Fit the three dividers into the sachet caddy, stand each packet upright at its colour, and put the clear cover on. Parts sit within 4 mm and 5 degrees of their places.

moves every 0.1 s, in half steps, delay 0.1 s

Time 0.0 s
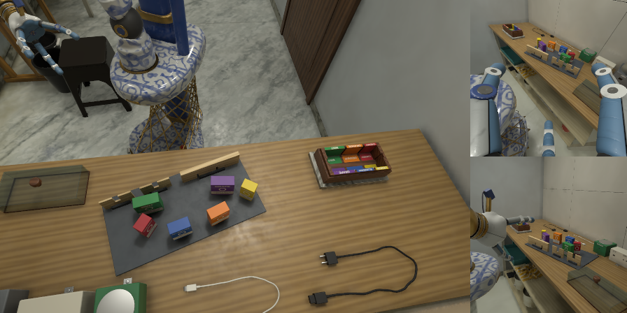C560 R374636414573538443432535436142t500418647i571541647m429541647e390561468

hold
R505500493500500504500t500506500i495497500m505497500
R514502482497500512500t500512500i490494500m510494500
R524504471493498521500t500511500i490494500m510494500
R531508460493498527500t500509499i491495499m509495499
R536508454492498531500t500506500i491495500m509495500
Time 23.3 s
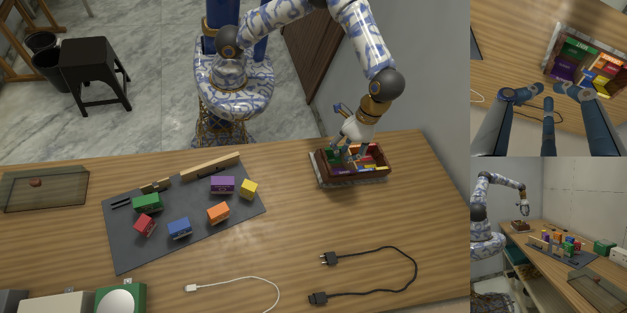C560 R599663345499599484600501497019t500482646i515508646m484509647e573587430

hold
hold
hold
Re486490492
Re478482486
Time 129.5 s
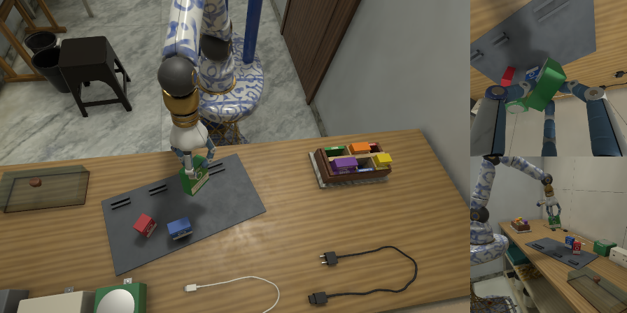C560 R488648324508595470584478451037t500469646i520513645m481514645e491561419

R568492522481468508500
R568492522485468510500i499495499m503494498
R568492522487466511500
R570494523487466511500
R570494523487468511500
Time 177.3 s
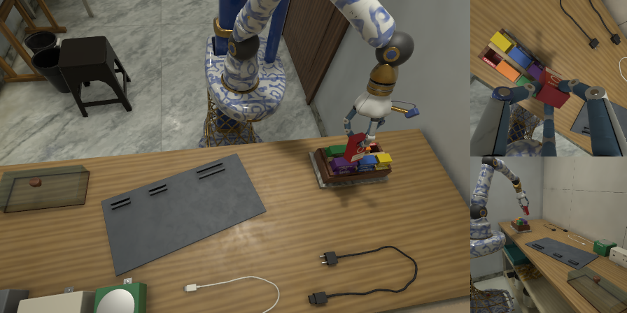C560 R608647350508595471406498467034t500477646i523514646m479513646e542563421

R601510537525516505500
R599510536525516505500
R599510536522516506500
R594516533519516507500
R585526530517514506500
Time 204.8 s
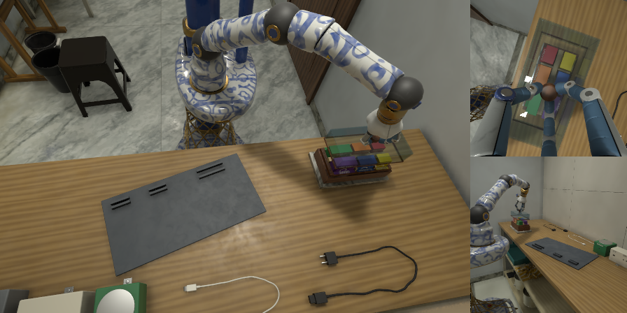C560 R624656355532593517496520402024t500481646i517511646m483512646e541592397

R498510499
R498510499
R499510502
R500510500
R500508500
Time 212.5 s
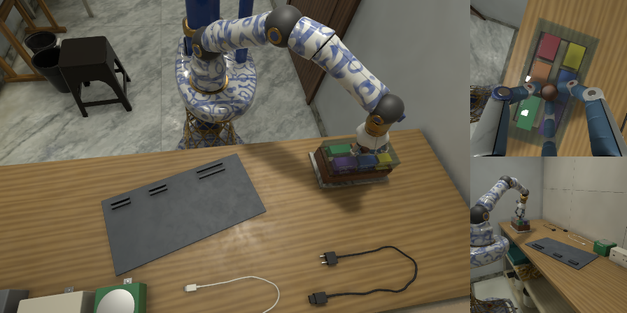C560 R624672355532594515496517401032t500477646i520513647m480514647e542594396

R479446496497502498500t500499501m499499500
R474440501493504496500t500498501i502500500m498500500
R469440512487506494500t500492500i507503500m493503500
R464444525480512490500t500487500i511506500m489506500
R462450536475514487500t500484500i514508500m486508500
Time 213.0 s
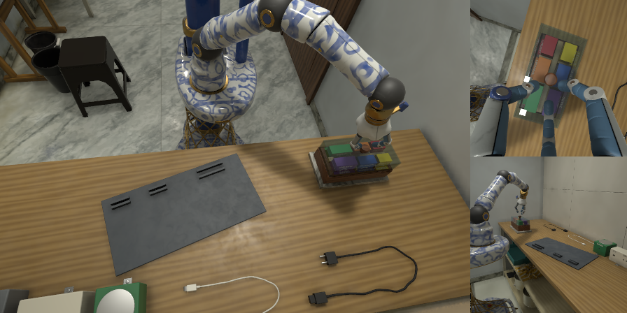C560 R618659355535593509494512401038t500473647i523514647m477514646e535583401

R459454536473516483500t500483500i515509500m484509500
R460456534473516483500t500483500i516509500m484509500
R461458537473516483500t500483500i516509500m484509500
R464460537474514484500
R467462531479512485500
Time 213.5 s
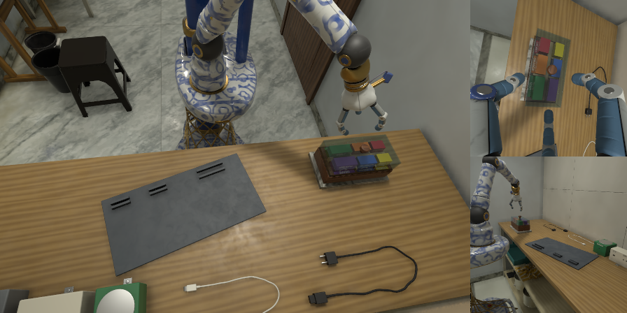C560 R609646364548586481480489403090t500446647i546527647m454526647e517564422

R474470524482510487500
R481480516486508492500
R489490510493504496500
hold
hold
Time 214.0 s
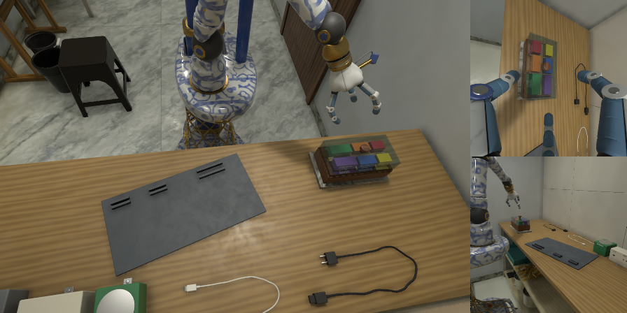C560 R603639369554576465470478407103t500440647i551530647m449530647e506559433

hold
hold
hold
hold
hold
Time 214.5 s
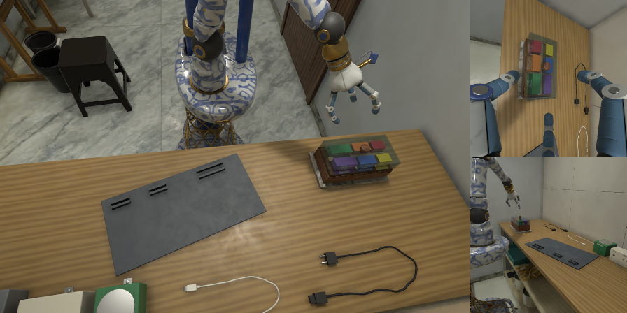C560 R603639369554577465470478407103t500440647i551530647m449530647e506559433

hold
hold
hold
hold
hold
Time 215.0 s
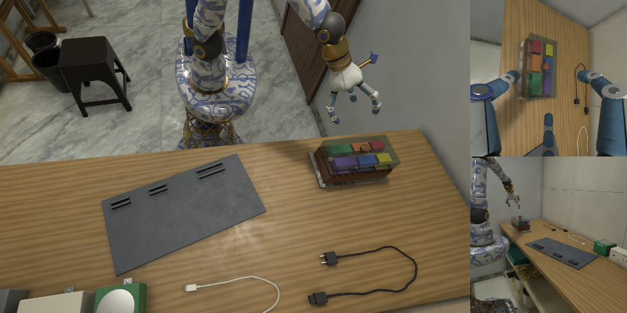C560 R603639369554577465471478407103t500440647i551530647m449530647e506559433

done
